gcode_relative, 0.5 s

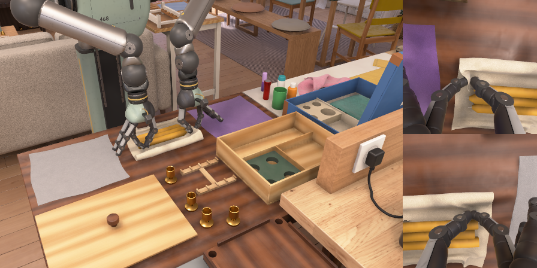R 602 -136 836, 14 -1 -99, -5 -100 0, 0, tips 0 -4 146, 23 97 134, 0 7 148, -23 93 137. L 611 40 838, 14 -1 -99, -5 -100 1, 0, tips 0 9 146, 23 -102 129, 0 -7 149, -23 -100 132. Base. Camera 1503 -515 1505, -70 46 -55, 55 83 0

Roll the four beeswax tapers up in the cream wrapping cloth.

T1 G91 G1 X0.1 Y0.0 Z2.6 A0.0 B0.0 C0.0 S0.3
T1 M100 (thumb) 0.0 -17.1 7.2
T1 M100 (index) 0.0 4.8 -3.9
T1 M100 (middle) 0.0 21.3 11.2
T1 M100 (ring) 0.0 8.3 -6.0
T2 G91 G1 X0.4 Y0.1 Z2.6
T2 M100 (thumb) 0.0 -8.6 -3.8
T2 M100 (index) 0.0 9.9 8.0
T2 M100 (middle) 0.0 11.8 -6.8
T2 M100 (ring) 0.0 11.1 9.4
